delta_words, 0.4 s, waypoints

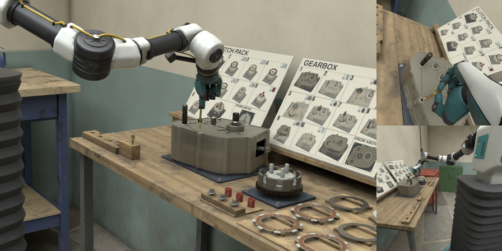R 51 345 1658, 2 100 5, 6 -6 100, 0, tips 17 35 106, 19 56 108, 6 45 63, -10 43 56, -22 42 50. Base. Camera 534, 1 23 97, 100 -3 0

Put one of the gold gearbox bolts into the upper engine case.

R right 1 down 12 open 1t501507497i502493495m500500500r500500500l501499501 B500500500
